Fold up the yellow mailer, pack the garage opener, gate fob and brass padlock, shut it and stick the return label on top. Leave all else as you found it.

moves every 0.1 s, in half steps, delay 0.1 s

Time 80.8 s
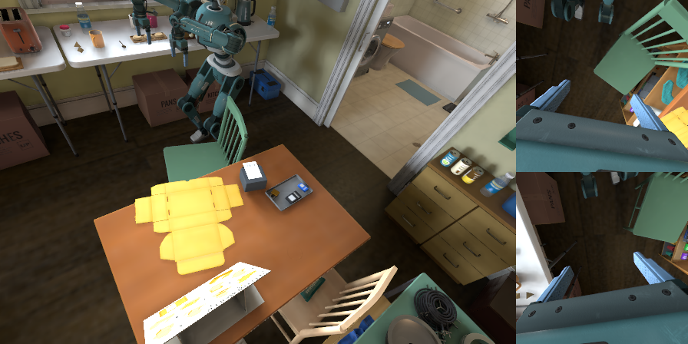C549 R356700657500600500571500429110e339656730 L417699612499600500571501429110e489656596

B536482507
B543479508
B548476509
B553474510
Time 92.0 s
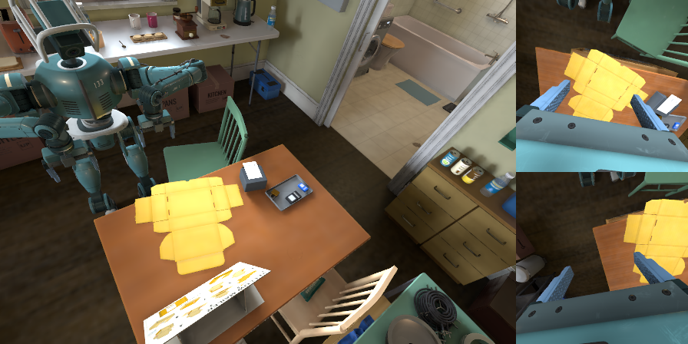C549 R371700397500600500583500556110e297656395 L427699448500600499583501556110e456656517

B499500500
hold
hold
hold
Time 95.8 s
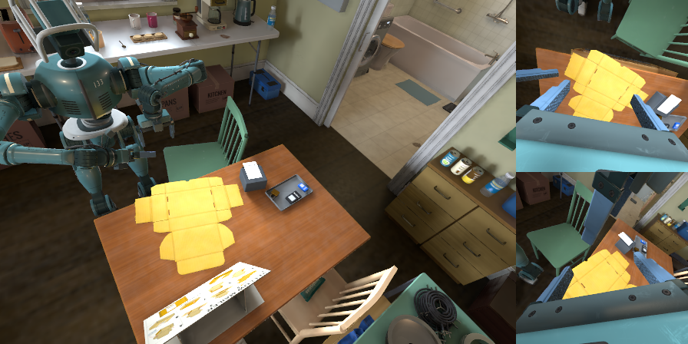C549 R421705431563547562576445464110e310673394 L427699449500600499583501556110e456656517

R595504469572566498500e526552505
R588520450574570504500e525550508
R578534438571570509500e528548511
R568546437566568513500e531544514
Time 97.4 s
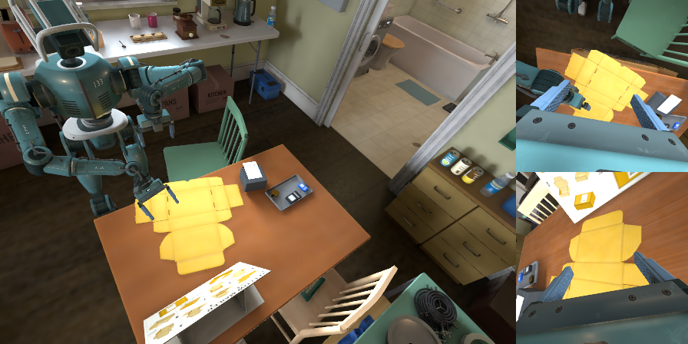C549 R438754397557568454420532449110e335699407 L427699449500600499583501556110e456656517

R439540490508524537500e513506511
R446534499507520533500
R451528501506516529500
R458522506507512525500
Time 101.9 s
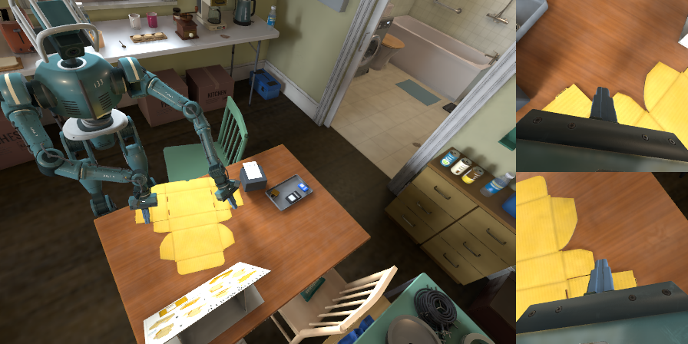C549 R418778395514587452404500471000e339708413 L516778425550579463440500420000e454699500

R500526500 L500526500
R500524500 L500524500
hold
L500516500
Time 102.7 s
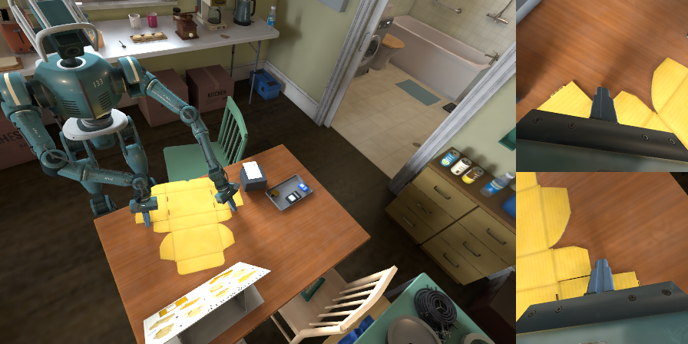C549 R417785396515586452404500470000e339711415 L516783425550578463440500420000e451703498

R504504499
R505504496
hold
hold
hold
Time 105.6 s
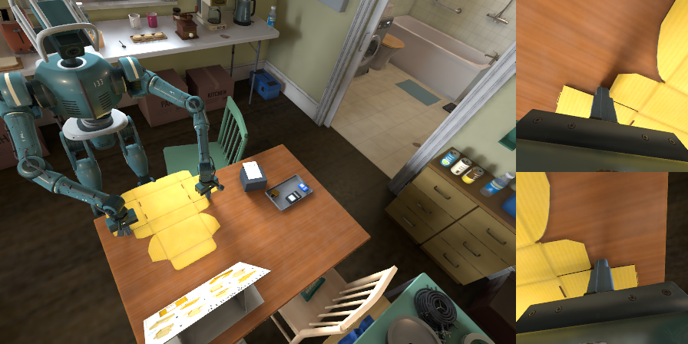C549 R397786385504600496418501443000e326711406 L479784441506600499431503428000e456694505

R441508475 L446502478502516506500
R443508475504500505500 L450502479502514506500
R448508477 L455502480501514504500
R452508478 L457502481501514504500
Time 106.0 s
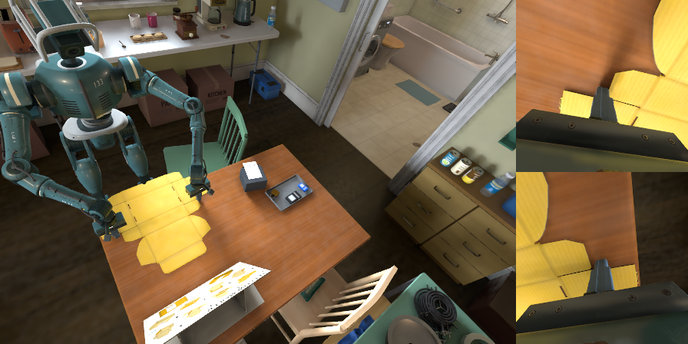C549 R387786380502600499418501443000e317710401 L468785436503600499423501436000e455694502

R457508481501500504500 L462502484501512504500e493496481
R460508484 L470502488501508504500
R474508491501500504500 L481502491
R486508494 L493502496501502502500
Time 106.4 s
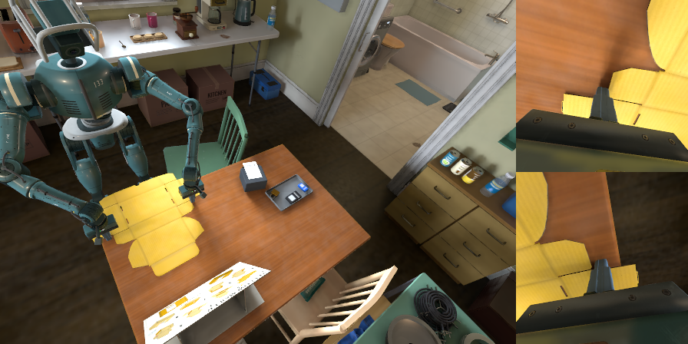C549 R380786378501600500418501443000e311710398 L461785434500600500418500442000e454694499

hold
hold
R493484496 L500482500
R492464502 L496462499500500500540
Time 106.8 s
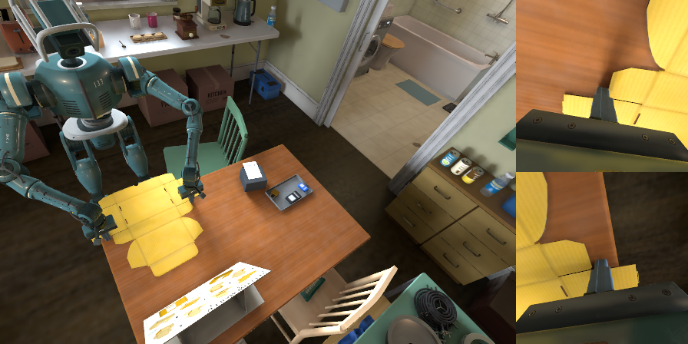C549 R379786377500600500418501443000e310710398 L460785433500600500418500443000e454694498

R497450526496502493500 L477454494498500499540
R497458555492502486500 L454464490499498498540
R493476585490502478500 L427480485500498500540
R492494610486502473500e434508494 L411492479500498500540e488488472
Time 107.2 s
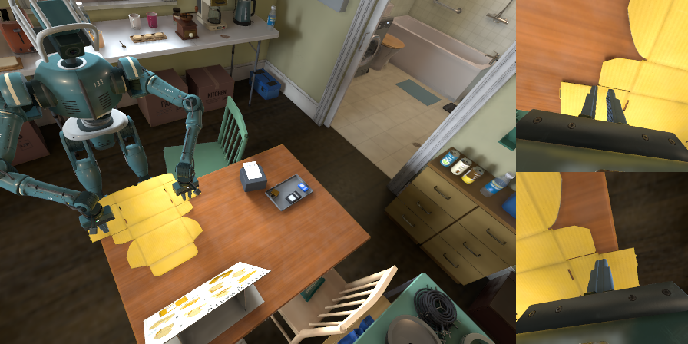C549 R378777384507600496418503443000e303707396 L454776432500600500418500442022e455689500

R490502621486500471500 L403500480500500500540e481488464
R492502625486500471500 L405500479500500500540
R491500623487502470500 L405502479500498500540
R491500623487502470500 L408506482500498500540
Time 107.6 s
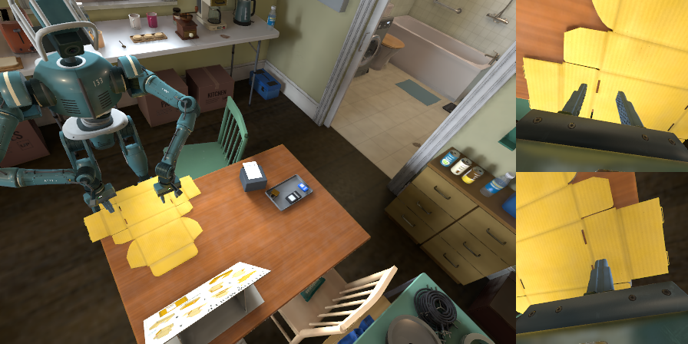C549 R376777409528595485419515443000e291709396 L434776427500600500419500442058e451687493

R492498621485502469500 L427514485500500500538
R493500623483502469500 L452528491501500502500
R498508617486502471500 L477536494
R502520612486502471500 L491536498e491516490
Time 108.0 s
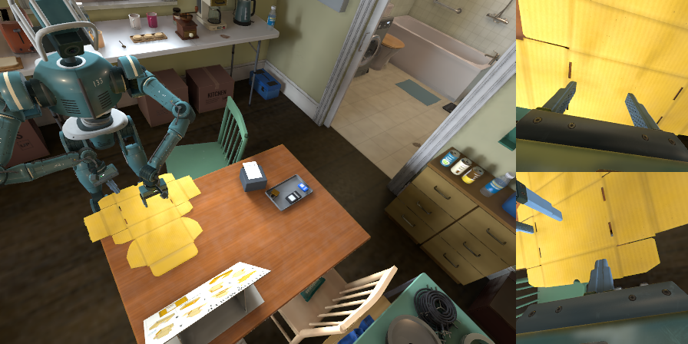C549 R374777435547584475423526442000e289721401 L420780425500600500419500441094e447690486

R508542595487500475500 L500532500e494512493
R516560579490500480500 L500526500
R519568545492500488500 L502520499
R519564509
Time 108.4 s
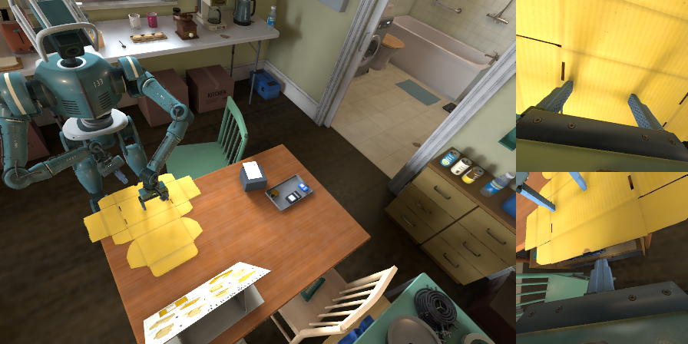C549 R377786454560573468427534440000e295737413 L420784424500600499419500441101e445692484

R529534477
R542502463 L501520502
R546480458
R539470462
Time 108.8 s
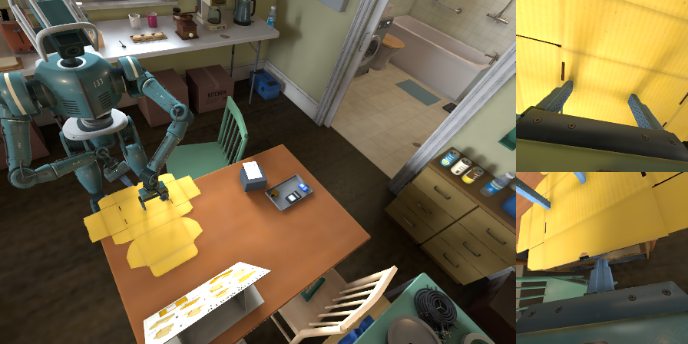C549 R383791450561572467428534440000e297739415 L420784424500600500419500441101e445692484

R527452472
R522434475
R528432467499502498500
R534442459
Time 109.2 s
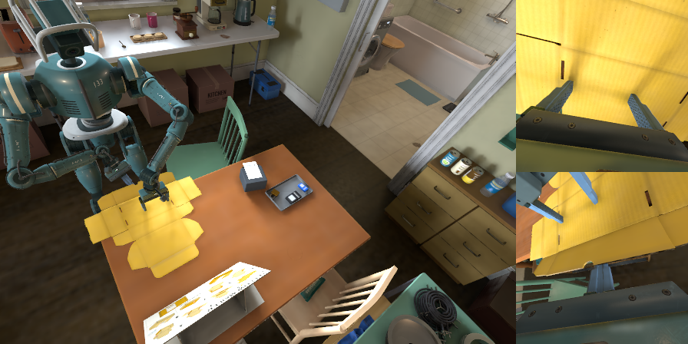C549 R387781445561573468427534440000e300735411 L420784423501600499419500441100e445692484

R542458449
R546476441
R545498438
R541518439
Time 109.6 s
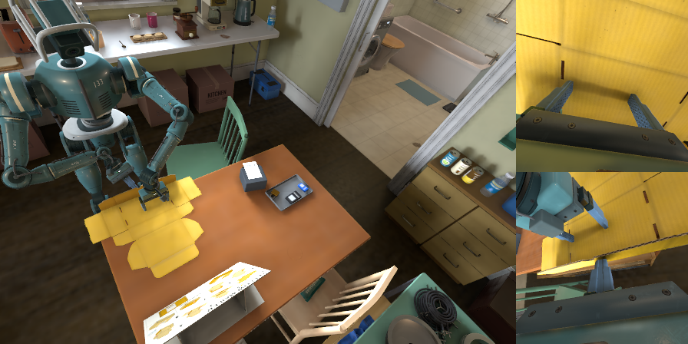C549 R395774436561573468428534440000e303729407 L420784423501600499419500441100e445692484

R533530449
R525532462
R514520475
L494522510
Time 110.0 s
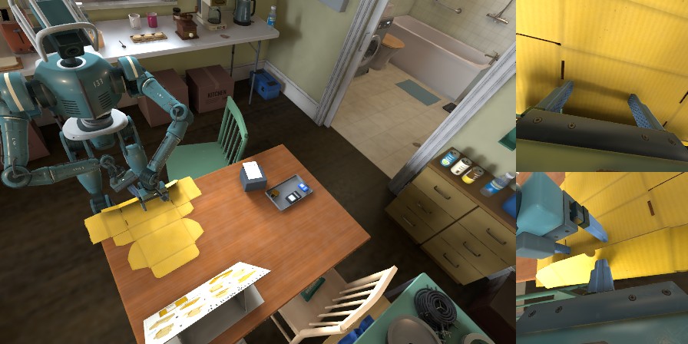C549 R400779429561573468428535440000e304727406 L420784423501600498419500441101e445692484

R508514483
R506512486
R498502494
R487490504
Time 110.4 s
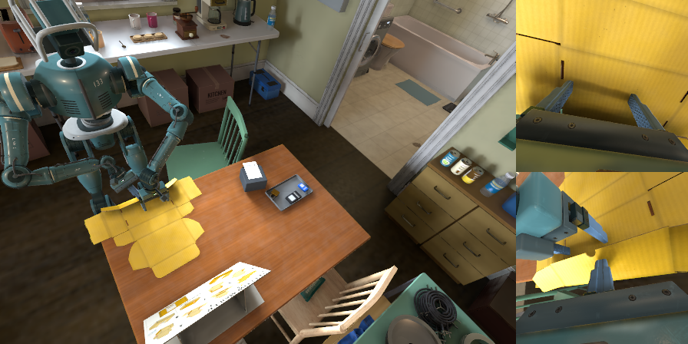C549 R400779429561573468428534440000e304727406 L420784423501600498419500441101e445693484

R464482520
R443480533e471498494
R428494539503502503500
R426508531509506504500
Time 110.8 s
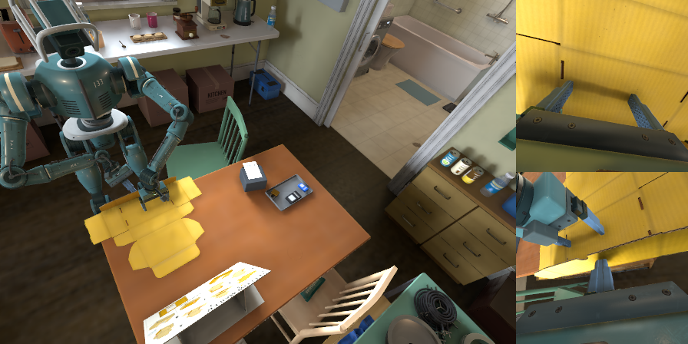C549 R392775434561572468428534440000e301727405 L420784423501600499419500441101e445692484

R432518515521514509500
R445516497531522514500
R454514484538526516500
R457514481540526518500
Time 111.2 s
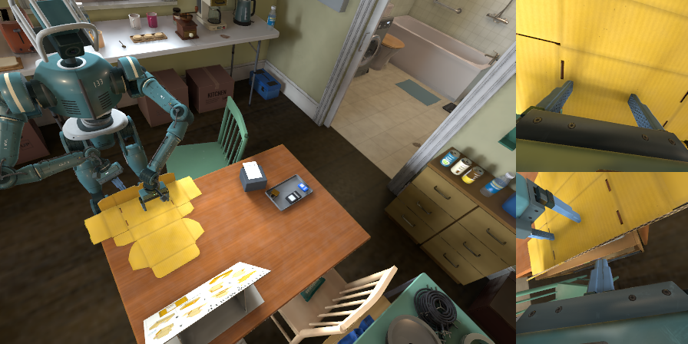C549 R379778436552581474419538455000e291728405 L420784423501600499419500441101e445692484

R459514478543528519500
R461512478543528519500
R457512473535524515500
R455512465526516511500
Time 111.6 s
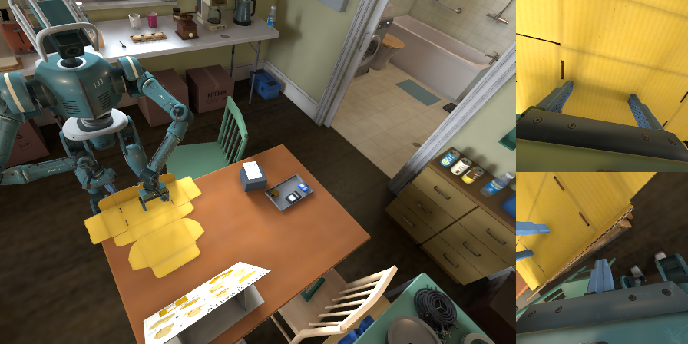C549 R370780432537592491408535484000e283725403 L420784423501600499419500441101e445692484

R460514461514508506500
R469512465
R482508480
hold
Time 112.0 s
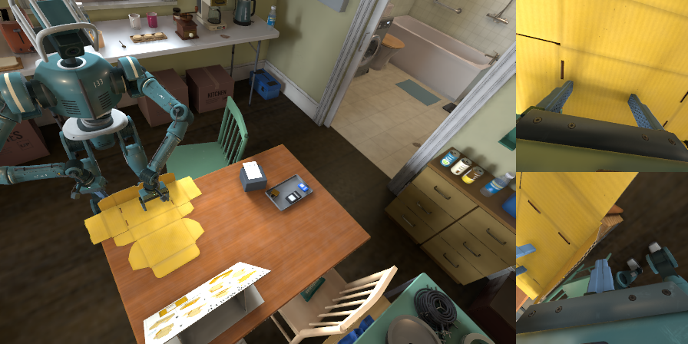C549 R362783425533594498406533492000e274721402 L420784423501600499419500441101e445692484

R501500498
hold
R501500498498502499500
R505502488494504493500
R508502475489504489500
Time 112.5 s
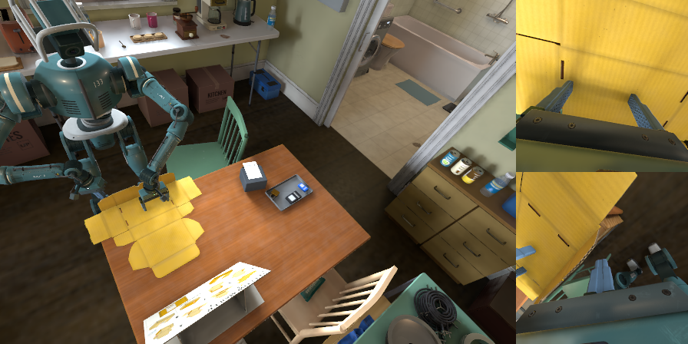C549 R362783424534594497406533492000e273720402 L420784423501600499419500441101e445692484

R512502468484504488500
R514500467484504488500
R519494464
R527486457502500499500
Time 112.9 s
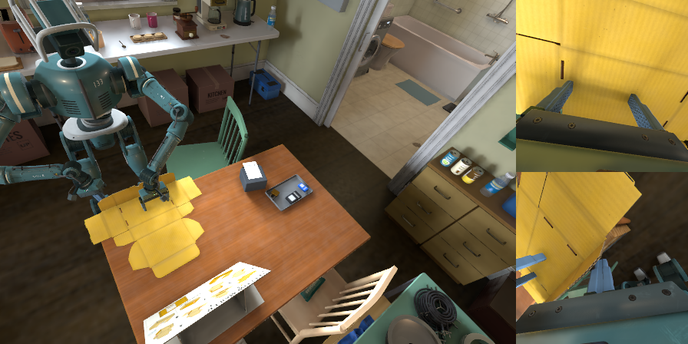C549 R364783419541590487409540491000e271721403 L420784423501600499419500441101e445692484

R541482459508496508500
R550480469511494511500
R555480482513494511500
R558482498513496511500
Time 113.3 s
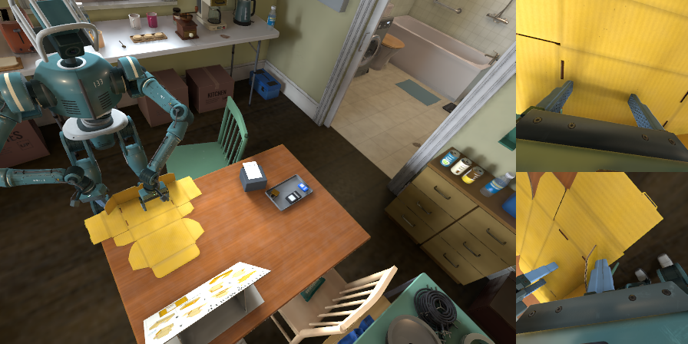C549 R371780411538592491408537491000e278718400 L420784423501600499419500441101e445692484

R555486518505498505500
R550492536498500499500
R539504549501500502500
R531512558508498506500
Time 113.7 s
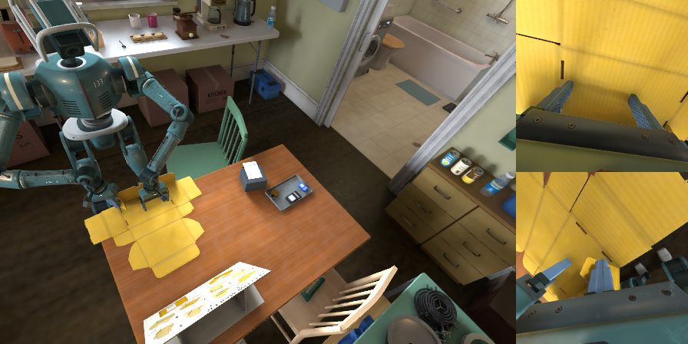C549 R382777414534594496406534490000e290718399 L420784423501600499419500441101e445692484

R518518551510498507500
R508518542508498506500
R500512523505498503500
R500504506
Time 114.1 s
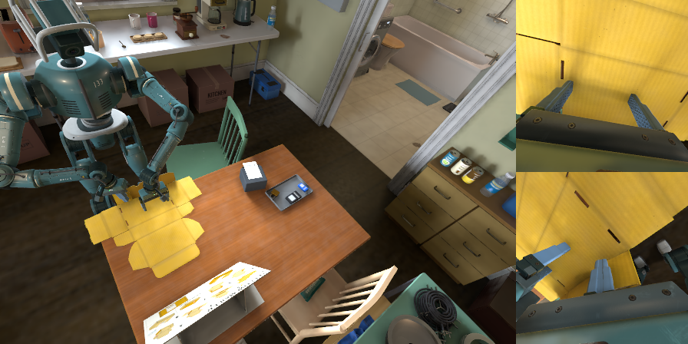C549 R387779424530595501405530491000e298721401 L420784423501600499419500441101e445692484

R497498488
R494490473 L496520509502500501510
R487478454495502497500 L496504509
R478472446493502496500 L496490509502496501500
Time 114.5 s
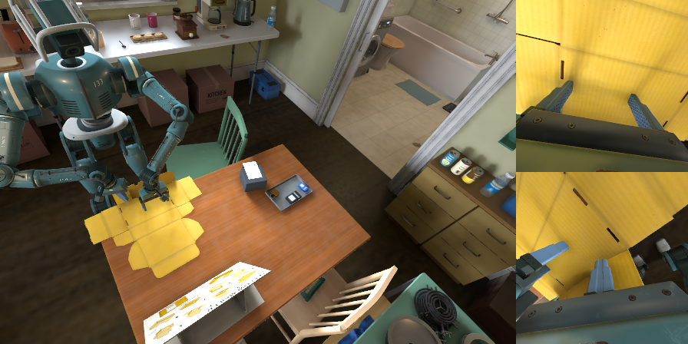C549 R386779423530595503405530491000e297721401 L420784423501600499419500441101e445692484

R460468455490504493500 L500486506501470502500
R446464470487506489500 L497488503500442500500
R439466488486506487500 L495496504502422499500e500494500
R441468498488504487500 L495498504500410500500
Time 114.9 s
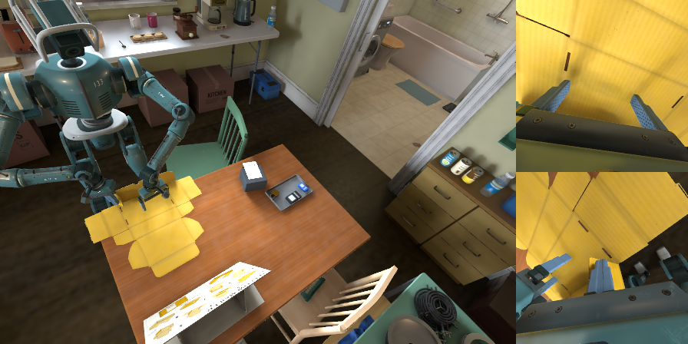C549 R378772414535594495407534491000e286717398 L420782425500600500433500426110e446692485

R467480484494500487500 L497498505500404500500
R495490462503498489500 L498498507500400500500e503496503
R513494442507494488500 L497500505502402499500
R516492433508492485500 L495498504502404499500
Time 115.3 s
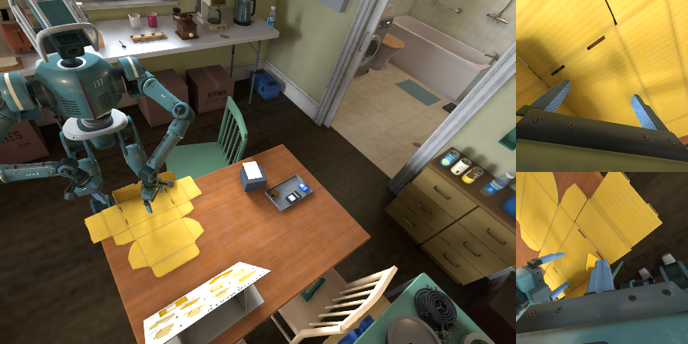C549 R371767410543590491410543490000e274714398 L419781426500600500494500400110e446691486

R516492431508492483500 L495498505499414498500e499498498
R516490431508492483500 L497500505499426498500
R516492431508492485500 L499510502500454500500
R516494433508494485500 L500522500
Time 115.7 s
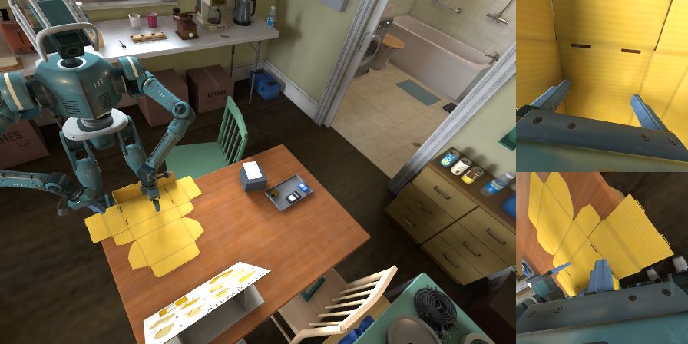C549 R374765396553585499416553488000e270711398 L418781427501600500553500415110e446690486

R519500434508494485500 L500528500
R521508436508492485500 L500526500
R524516439506492486500 L501520502495502497500
R527524440507494488500 L501516502490502493500
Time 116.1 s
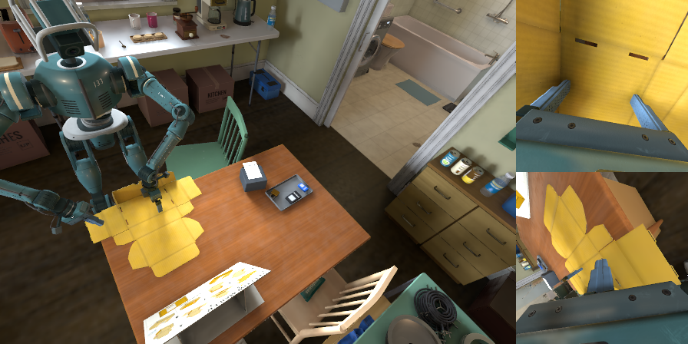C549 R378765382562578507423562488000e273711398 L418784427500600499560499420110e446692486

R525534449506494490500 L501514502484502488500
R522540459504496493500 L500512500479502483500e505486505
R517548472501498496500e535522505 L502510499476502482500
R513548480e531516506 L502510499474502482500
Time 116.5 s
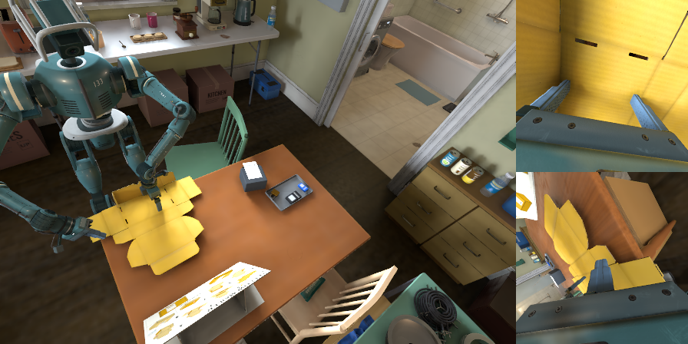C549 R383771372567573513428569488000e281717399 L418783427507599491560488421110e447690487

R511542487e525514508 L502512499477502486500
R510534493e521514507 L502514499482502486500
R521520509 L503516497487500491500
R533504522 L503518497
